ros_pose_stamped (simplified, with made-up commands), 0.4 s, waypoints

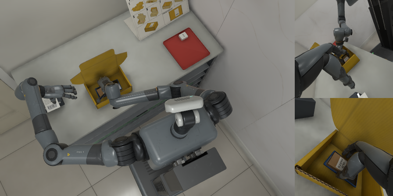R 531 168 45, 0 0 -100, 100 9 0, 61, tips 17 8 124, 27 85 125, 6 85 125, -16 86 121. L 506 386 202, -4 -21 -98, 17 96 -21, 96, tips 17 13 122, 29 -102 125, 6 -107 125, -18 -107 121. Base. Camera -85 245 1572, 28 -18 -94, -44 -90 4
right_pose: {position: {x: 0.5311, y: 0.1683, z: 0.0445}, orientation: {x: 0.675, y: 0.738, z: 0.000, w: 0.001}}
right_gripper: {position: 0.0611}
right_thumb: {thumb_x: 0.0165, thumb_y: 0.0077, thumb_z: 0.1236}
right_index: {index_x: 0.0271, index_y: 0.0853, index_z: 0.1247}
right_middle: {middle_x: 0.0056, middle_y: 0.0853, middle_z: 0.1246}
right_ring: {ring_x: -0.0160, ring_y: 0.0855, ring_z: 0.1213}
left_pose: {position: {x: 0.5063, y: 0.3858, z: 0.2022}, orientation: {x: -0.086, y: -0.991, z: 0.106, w: 0.010}}
left_gripper: {position: 0.0960}
left_thumb: {thumb_x: 0.0166, thumb_y: 0.0128, thumb_z: 0.1219}
left_index: {index_x: 0.0286, index_y: -0.1018, index_z: 0.1249}
left_middle: {middle_x: 0.0056, middle_y: -0.1067, middle_z: 0.1247}
left_ring: {ring_x: -0.0180, ring_y: -0.1071, ring_z: 0.1206}
base: {forward: 0.0000, left: 0.0000, turn_left: 0.000}

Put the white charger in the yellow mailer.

right_pose: {position: {x: 0.5317, y: 0.1418, z: 0.1284}, orientation: {x: 0.685, y: 0.729, z: 0.002, w: 0.000}}
right_gripper: {position: 0.0582}
right_thumb: {thumb_x: 0.0165, thumb_y: 0.0099, thumb_z: 0.1236}
right_index: {index_x: 0.0272, index_y: 0.0852, index_z: 0.1247}
right_middle: {middle_x: 0.0056, middle_y: 0.0854, middle_z: 0.1246}
right_ring: {ring_x: -0.0162, ring_y: 0.0841, ring_z: 0.1213}
left_pose: {position: {x: 0.5062, y: 0.3856, z: 0.2023}, orientation: {x: -0.086, y: -0.991, z: 0.105, w: 0.010}}
left_gripper: {position: 0.0954}
left_thumb: {thumb_x: 0.0167, thumb_y: 0.0128, thumb_z: 0.1219}
left_index: {index_x: 0.0287, index_y: -0.1057, index_z: 0.1234}
left_middle: {middle_x: 0.0056, middle_y: -0.1073, middle_z: 0.1239}
left_ring: {ring_x: -0.0176, ring_y: -0.1071, ring_z: 0.1207}
